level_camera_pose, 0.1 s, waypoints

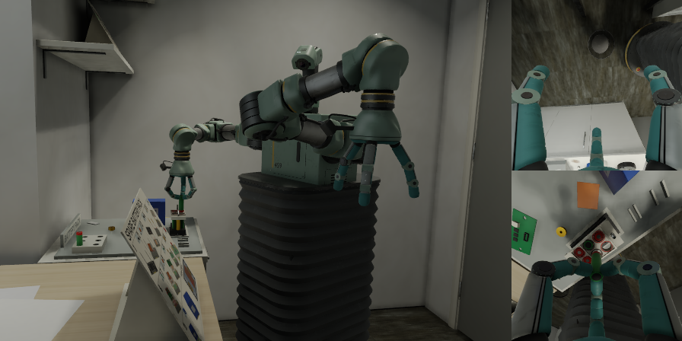R -270 330 1581, 0 100 0, 85 0 53, 13, tips 0 -15 132, 13 7 132, -12 7 131. L 220 136 780, 0 100 0, -60 0 80, 142, tips 0 82 147, 71 -41 147, -71 -41 147. Base. Camera 470, 0 13 99, 100 -3 0
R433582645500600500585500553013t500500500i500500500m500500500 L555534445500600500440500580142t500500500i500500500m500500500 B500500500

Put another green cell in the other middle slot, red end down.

R433584645500600500585500553000t500510494i487491490m513493491
